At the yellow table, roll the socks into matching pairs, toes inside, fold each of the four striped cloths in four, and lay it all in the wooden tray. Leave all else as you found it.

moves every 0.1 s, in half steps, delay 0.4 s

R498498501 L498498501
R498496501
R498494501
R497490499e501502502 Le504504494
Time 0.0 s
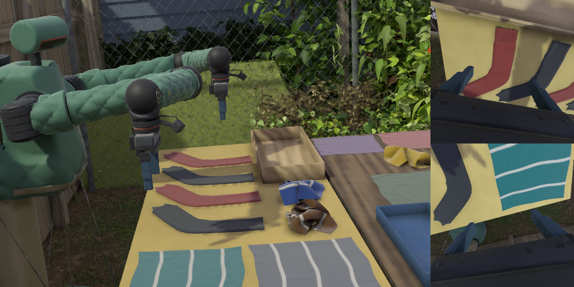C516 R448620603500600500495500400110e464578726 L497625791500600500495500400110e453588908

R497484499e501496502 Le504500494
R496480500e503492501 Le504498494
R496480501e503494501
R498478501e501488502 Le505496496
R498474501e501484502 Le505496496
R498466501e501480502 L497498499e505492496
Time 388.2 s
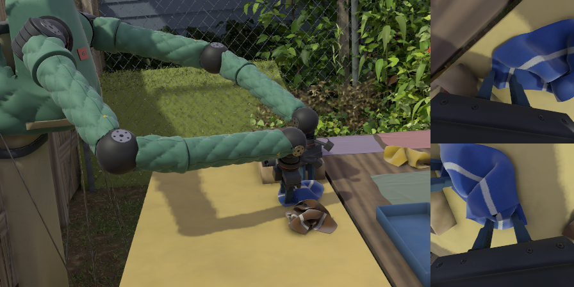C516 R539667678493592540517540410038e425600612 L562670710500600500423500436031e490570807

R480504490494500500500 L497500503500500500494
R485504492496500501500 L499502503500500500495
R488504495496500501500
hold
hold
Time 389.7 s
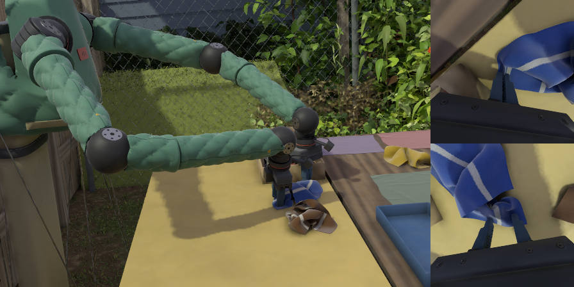C516 R533668673494595530518531407038e420598607 L562670710500600500423500436003e490570806

R528454510503494501500
R539466511504494501500
R544480513504492501500
R544494513504492501500
R547498516506492500500
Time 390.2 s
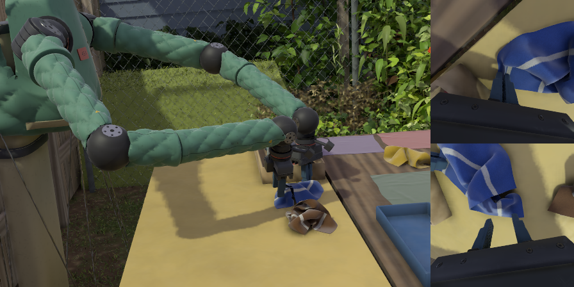C516 R534660673494595531518531407038e422595607 L562670710500600500423500436003e490570806

R538500513504492501500
R526498510503494501500
R513498506
hold
hold
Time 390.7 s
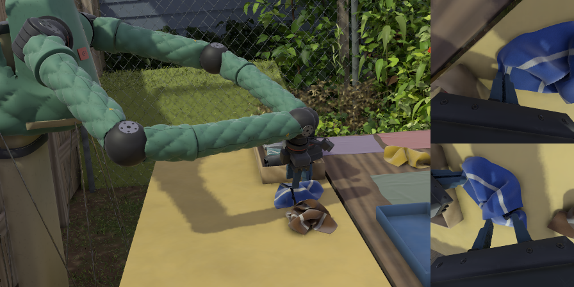C516 R546655677491593535524536410038e432595615 L562670710500600500423500436003e490570806

hold
R497502503
R497510505
R497518505500502500500e514506517
R497522503
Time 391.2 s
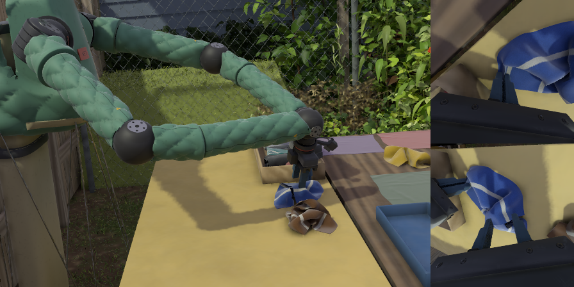C516 R550656678489593536526538411038e435596618 L562670710500600500423500436003e490570806

R498524501500502500500
R498526501500502500500
R500524500
R500522500
R497520499
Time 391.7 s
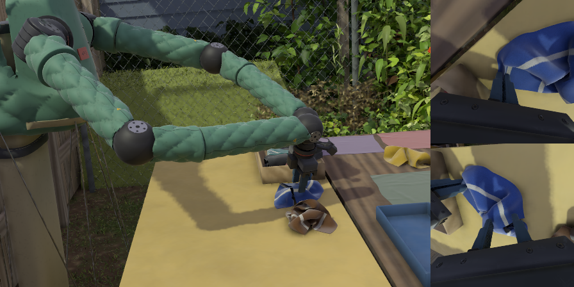C516 R550660678489593536526538411038e435596618 L562670710500600500423500436003e490570806

R497512499
hold
hold
R498498501
hold
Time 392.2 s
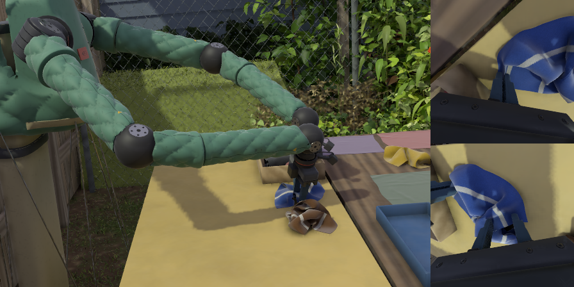C516 R550667678489593536525538411038e435599620 L562670710500600500423500436003e490570806

hold
hold
R499498503
R499500503
hold
R497502503
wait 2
R500502500
R500502494497500499500
R502504487493500498500
R504506480491500497500
R506506479491500497500
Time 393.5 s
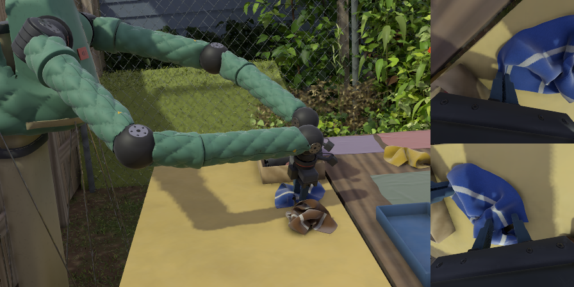C516 R550668677490593536525538411038e435600620 L562670710500600500423500436003e490570806

R504508480491500497500
R505508482489500497500
R503508482484500497500
R502508487479500494500
R501508489477500493500
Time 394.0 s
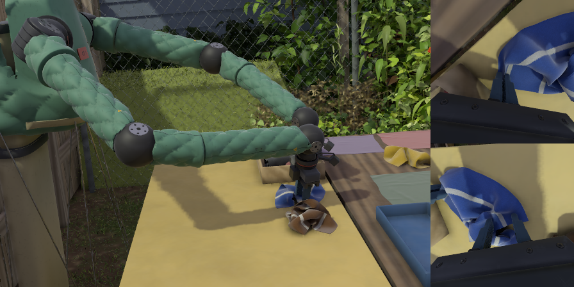C516 R552668674491595531526532409037e435598620 L562670710500600500423500436003e490570806

R500506494477500495500
R499504496477500495500
R500502500479500494500
R500502500484500495500
R499500503491500497500
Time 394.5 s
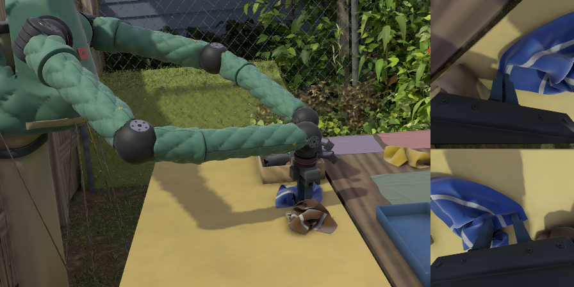C516 R553669669496599514527515405038e436596619 L562670710500600500423500436003e490570806

hold
hold
hold
hold
hold
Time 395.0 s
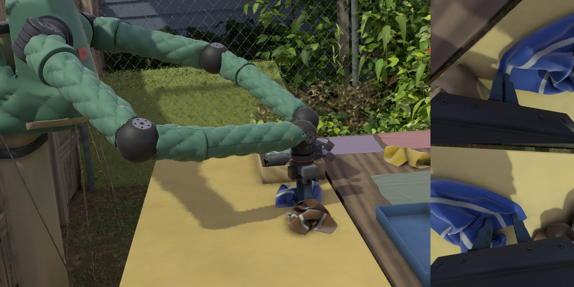C516 R553670669500600501527500404038e437595619 L562670710500600500423500436003e490570806

hold
hold
R499500503
hold
R499502503
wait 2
R499502503498502501490
R499502503500502500490 L497502503
R499502503500500500490
R496502501500500500490
R497502503500500500490
R497502503500500500490
R499502503500500500491
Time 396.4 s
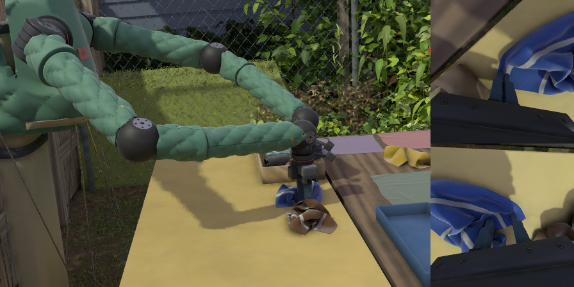C516 R553670669500600500527500404035e437595619 L562670710500600500423500436003e490570806

R499502503500500500492
R499502503500500500495
hold
L497504503
hold
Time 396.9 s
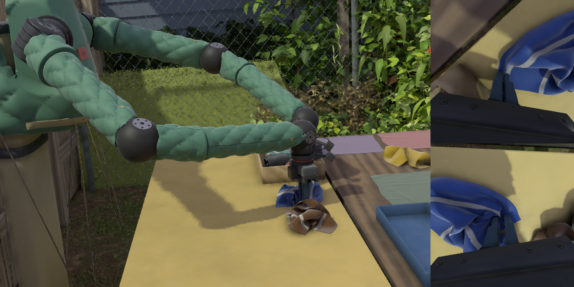C516 R553670669500600500527500404011e437595619 L562670710500600500423500436003e490570806

L497502503
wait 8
L497504503
hold
L497502503
hold
hold
hold
hold
hold
hold
hold
L497504503
hold
L497502503
hold
hold
hold
hold
hold
hold
L497504503
hold
L497502503
hold
hold
hold
hold
hold
L497504503
hold
L497502503
hold
hold
hold
hold
hold
L497504503
hold
L497502503
hold
hold
R496486501500496500500 L497486503
R496468499500492500500 L497468503499502498500
R495444497500488500500 L497444503499506498500
R492430496500484500500 L492428502497508499500
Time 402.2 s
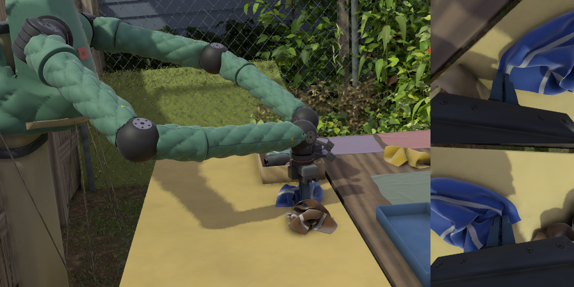C516 R553670669500600500527500404004e437595619 L562670710500600500423500436003e490571806

R492426494499478498500 L490428503498510501500e505472496
R489426493499474498495 L488428502500512500500
R486430488500470500500 L483432499500516500500
R480434483501468502500 L480436502500518500500
R476436483500466500500e496468482 L473438502501520502500
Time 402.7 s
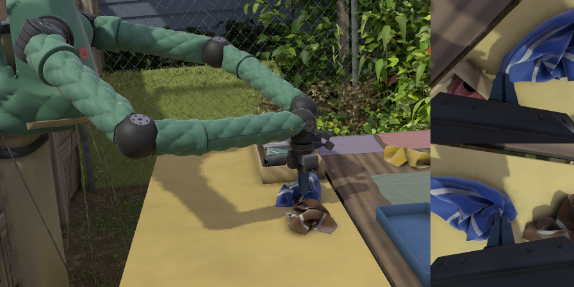C516 R553662668500600500535500406002e437591616 L561661710501600500421500439003e492565811

R472440484500468500500 L469438501500518500500
R470438486500468500500 L463438503500518500500e504474501
R468438491500466500500 L461438504500520500500e504474501
R467440496500468500500 L461438504500520500500e503476503
R466442500501470502500 L462442506501518502500e501482504
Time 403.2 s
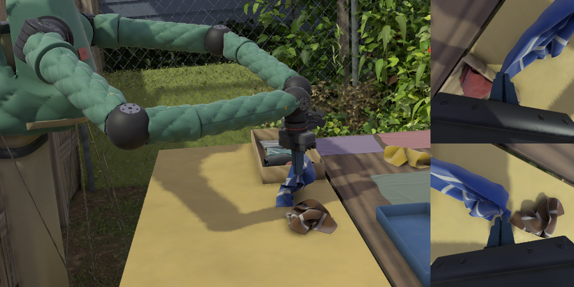C516 R549644664501600500559500419002e433583609 L557644710501600499413500451003e495555817

R465440503501472502500 L459440509501516502500e502476506
R464440505498474501500 L455438510500516500500
R458442505498474501500 L451436511500518500500
R456442506500476500500 L449438512500518500500
R454442506500474500500 L448440514500518500500
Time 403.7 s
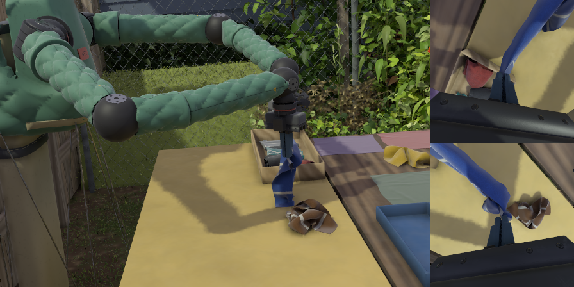C516 R541629661501600500580500439002e428575602 L548629710501600500406501467003e496545824

R451446505501474502500 L447444519501516502500
R452454507501474502500 L447450519501516502500e500482513
R453462504500476500500 L448456521500516500500e500482513
R454470508500478500500 L448466521500514500500e499484515
R455474510500484500500 L451472524501512502500
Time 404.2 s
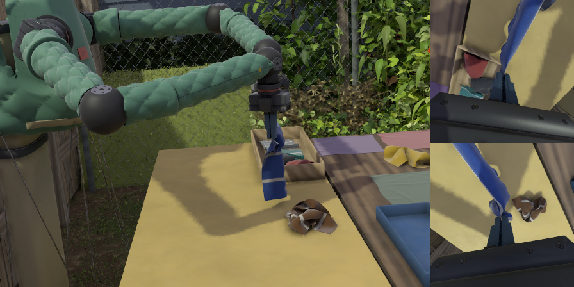C516 R529613662501600500593499462002e422569596 L534612713501600499401501483003e497535833

R456478520500488500500 L453476532501510502500
R455480529501490502500 L451476539
R455482542501490502500e503496501 L453478549500506500500
R455482550500492500500 L454480554500506500500
R456484558498492501500 L454482561500506500500
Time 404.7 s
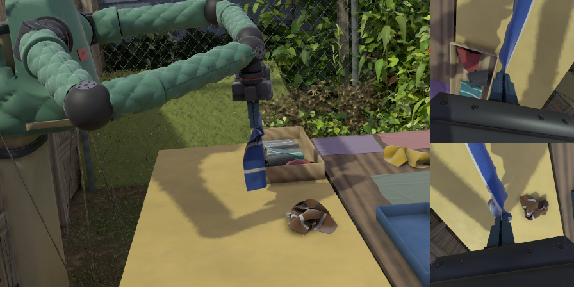C516 R518606663501600500598499479002e415565591 L522604717501600499400501495003e496528841

R455488563498492501500 L454486565501506502500
R457490568500492500500 L455488569e489494552
R459492568500492500500 L457492568503504501500
R466494557501494502500 L466492557502504499500
R476496543501496502500 L476496543500504500500
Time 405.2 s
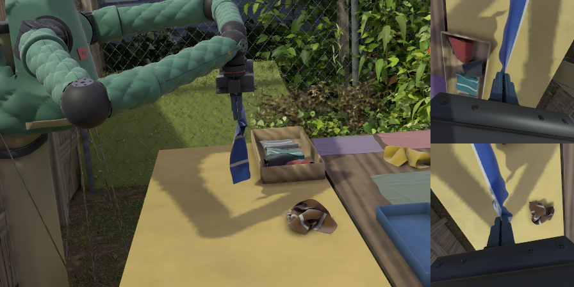C516 R506601676501600500599499488002e413563590 L509598731501600499400501502003e494525854

R486498523 L486496523
hold
L496498501
hold
hold
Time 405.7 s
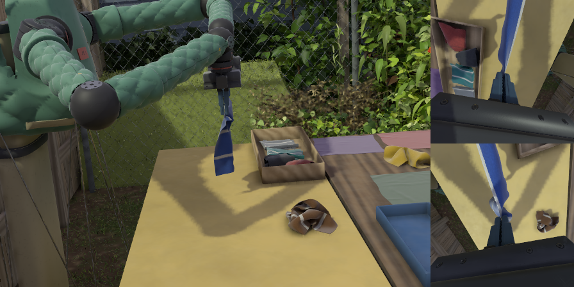C516 R497600689500600500600500494002e418565593 L500597744501600499400501505003e490523869

hold
hold
hold
hold
hold
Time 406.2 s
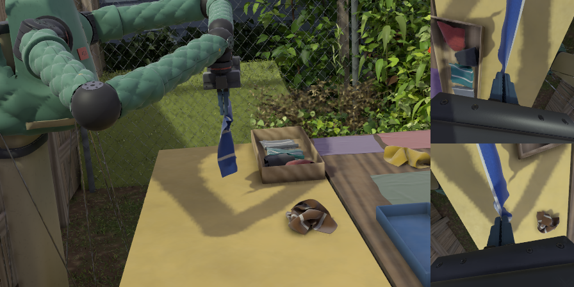C516 R497600689500600501600500494002e418566593 L500597744500600499400500505003e490523870

hold
hold
hold
hold
hold
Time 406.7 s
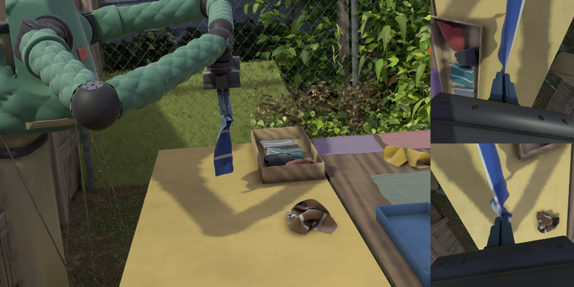C516 R497600690500600501600500494002e418566593 L500597744500600499400500505003e490523870

hold
hold
hold
hold
hold
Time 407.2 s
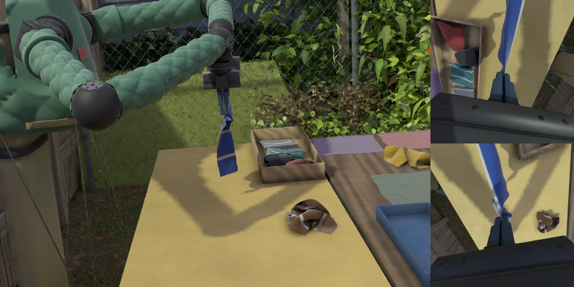C516 R497600690500600501600500494002e418566593 L500597745500600499400500505003e490523870

hold
hold
hold
hold
hold
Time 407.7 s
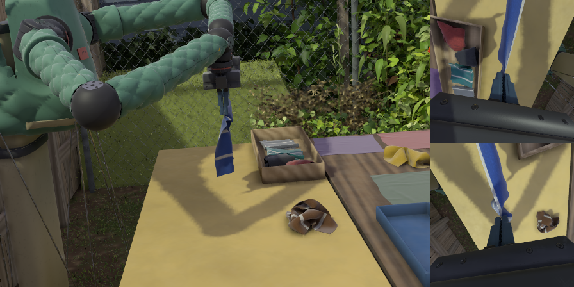C516 R497600690500600501600500494002e418566593 L500597744500600499400500505003e490523870

hold
R484498495499498503500 L484498497501500502500
R469498487499498504500 L469498489502500506500
R452500480500500506500 L452500480502500508500
R440502475501500510500 L442502475501500510500
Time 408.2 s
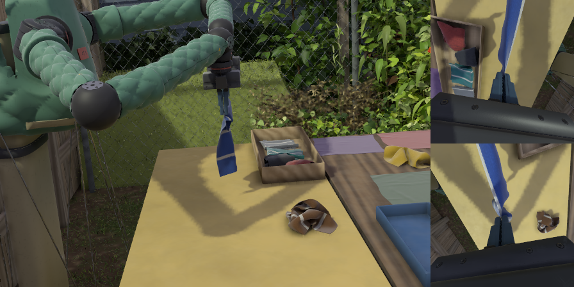C516 R497600690500600501600500494002e418566593 L500597744500600499400500505003e490523870

R435504473500500513500 L437504474502500512500e511516461
R435504474500500513500 L438506476502502512500e510514459
R436506476499500511500 L438506476501502510500
R438510478499500511500 L438508478501500510500
R436510478500500513500 L436508478502500512500
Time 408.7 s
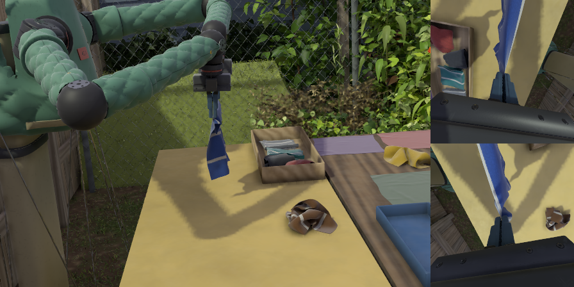C516 R487601684494600501600506494002e411564589 L490598739494600500400494505003e492525865

R436508476500500513500 L436510478502500512500
R430510478499500511500 L430512478501500510500e507522464
R424512480501500510500e446476482 L424512480501500510500e507522462
R421514481501500510500 L421512483501500510500e506524460
R422512481501500510500 L421512483499500511500
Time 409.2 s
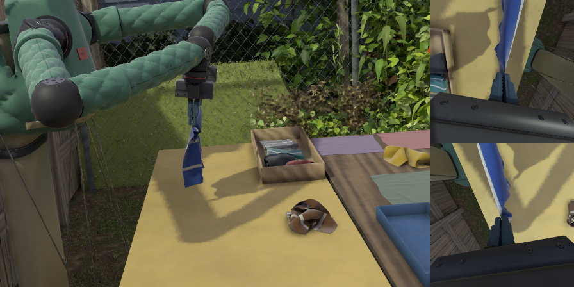C516 R471604678484599501599516494002e398560583 L474600732484599502401484506003e494528857

R427520483501500510500 L426522484499500509500
R437522480501500510500 L438524482501500508500
R455526477499500511500 L454524481501500510500
R472530477499500511500 L470528478502500512500
R491538480500500513500 L491538480500500513500
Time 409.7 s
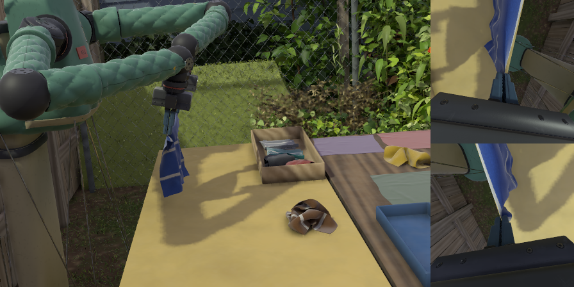C516 R451608672476597501597524495002e382553578 L455605726475597502403475506003e495533848

R508544481500500513500 L511546482500500513500e499548484
R531538486499500511500 L532538490502500512500
R548526493501500508500 L551526496501500508500
R560518498500500506500 L565520498500500506500
R565516498500498506500 L571520498500500506500
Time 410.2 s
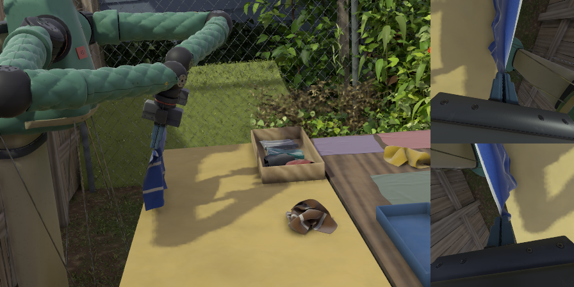C516 R444618665466594502594534494002e374550576 L447613720466594502406466505003e496543840

R562520497499500504500 L568522497e498520494
R556526497499500503500 L561528500501500502500e499516490
R552530498 L554532499
R549534497 L552538500
R546536498e544526520 L550540499
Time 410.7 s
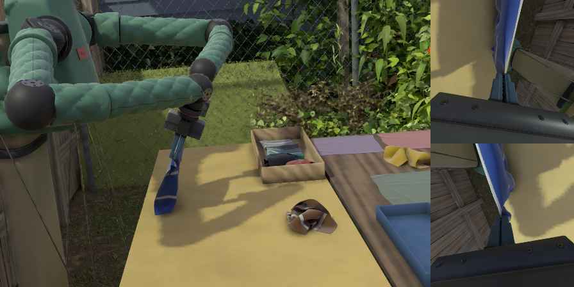C516 R458625663458591502591542495002e385560579 L462621718458591503409458505003e495551841

R546540498 L550544499
R546540498 L550542499
R544542499499500496500 L550544499499500496500e497524478
R542542499498500494500 L548546499498500494500e497522478
R541540497499500492500 L544544501500500494500e497520478
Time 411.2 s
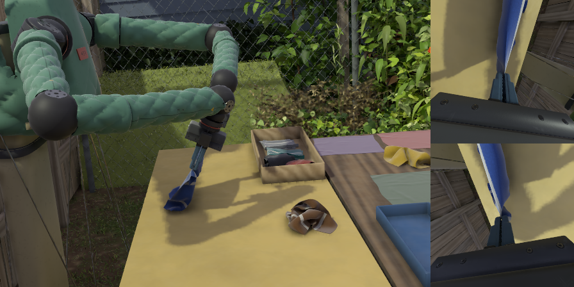C516 R471633663457590502590543495002e396567584 L476630717457590503410457505003e495555840

R539540498499500492500 L542544501499500492500e497524476
R541542497499500492500 L544546499499500492500e496524474
R542542499498500492500 L546548500499500492500
R541542497499500492500 L546548500499500490500
R542542499498498486500 L546550500500500485500
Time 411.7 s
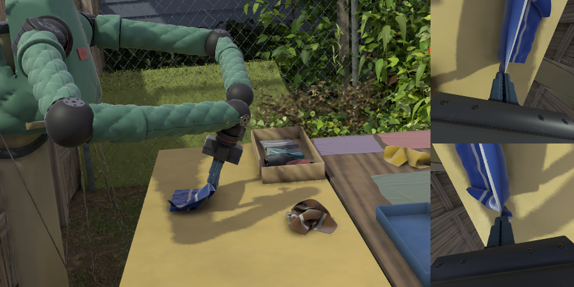C516 R484646662461592502592539495002e403573588 L490643717460592503409460505003e494560837

R541540497498500480500 L548548499500500479500
R541538497498500475500 L548546499498500475500e498508473
R539536498498500473500 L544542499498500473500
R533532498497500470500 L537536499497500470500
R525526500496500468500 L528530502498500467500
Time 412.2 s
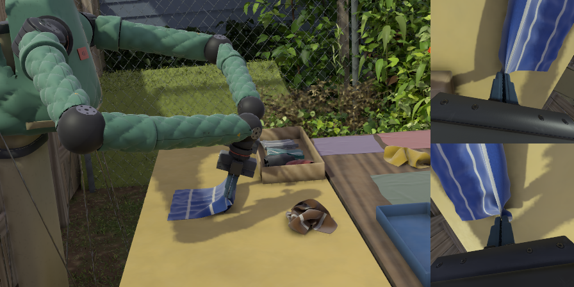C516 R496658661469595501595531495002e408579592 L502657716469595503405468506003e493565833

R516514499497500471500 L518518503497500471500
R509506501500500479500 L509510501498500480500
R503502501 L505504503498500488500
R500498500499500496500
hold
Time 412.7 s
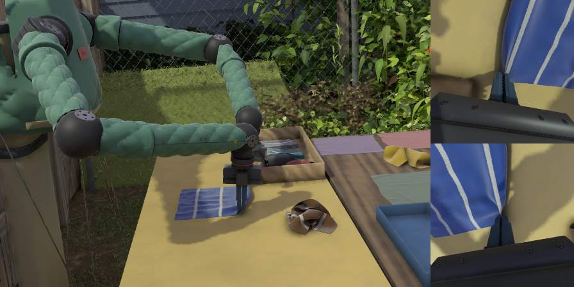C516 R504667661491600500599509494002e406582593 L512667715490600501401490506003e493565831

hold
R498492501500500494500 L497494503501500496500
R498486501500500485500 L497490503501500489500e502490487
R498482501498500480500 L496486501500500485500
R499478503497500476500 L498482501498500482500
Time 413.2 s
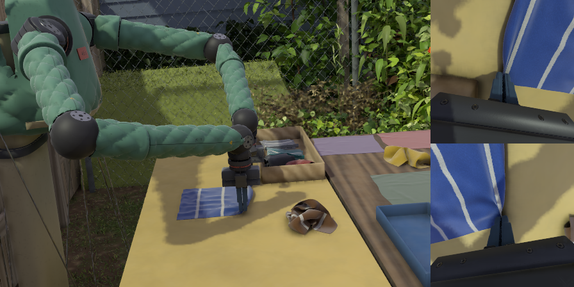C516 R506668661500600500600500494002e404582592 L513669715500600500400500506003e494564831

R501478502498500473500 L501482502498500482500
R503478501497500471500 L499482503498500482500
R503478501497500471500 L499484503500500479500
R501478502498500473500 L501482502500500479500
R501478502500500473500 L498482501498500482500
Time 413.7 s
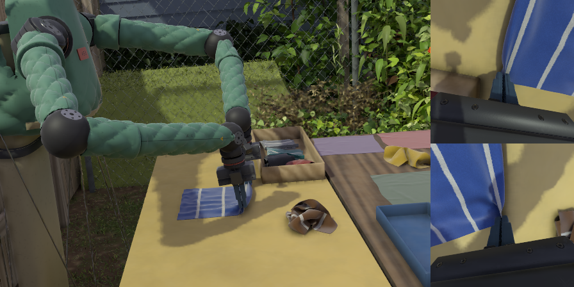C516 R506665661515599499599485494002e399580589 L513666715511599500401511506003e494560831

R501478502498500473500 L499484503498500482500
R499480503499500477500 L499486503500500485500e501492483
R501484502500500485500 L499490503501500489500
R500490500499500492500 L499492503500500494500
hold
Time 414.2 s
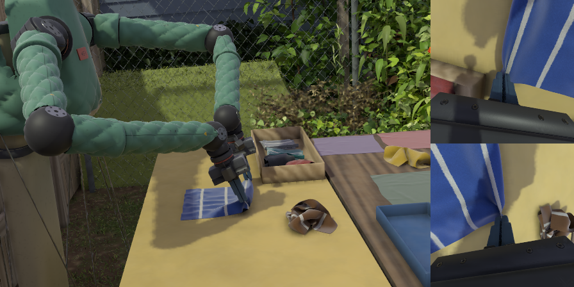C516 R507660660539592498592461494002e391577585 L513663715528596498404528506003e495556831

hold
L499498503
hold
hold
hold
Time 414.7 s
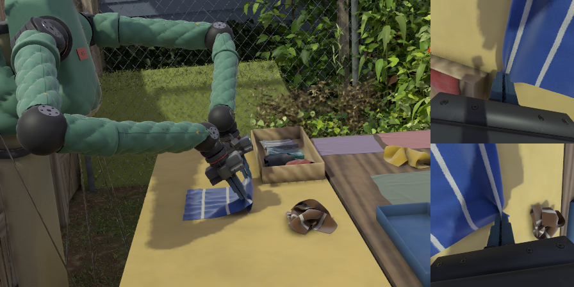C516 R507658661547588498588453495002e388576584 L514661715534594498406534506003e496553830

L497498503
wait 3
R490498503499500498500 L493498504499500498500
R482500504499500496500 L487500504501500496500
R475504502498500492500e491496497 L480504504499500492500
R473506502499500492500 L478506503499500492500
R471508503500500494500 L476510503500500494500
R471512503 L478512503
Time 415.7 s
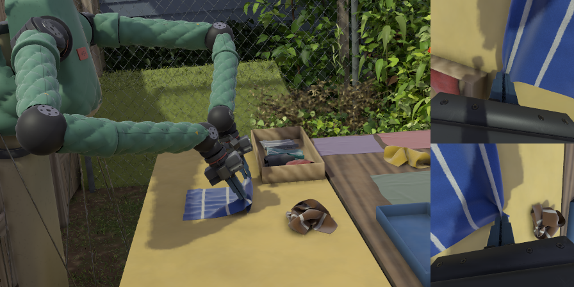C516 R506658661548588497588452495002e387575584 L513662715535594498407535506003e495554830

R476518503 L480514504500500500500
R480520504499500504500 L483514505499500504500
R482520504500500513500 L485512505501500508500
R486516502502500518500 L489508504502500512500
R490512501502500525500 L490506503502500514500e498510494
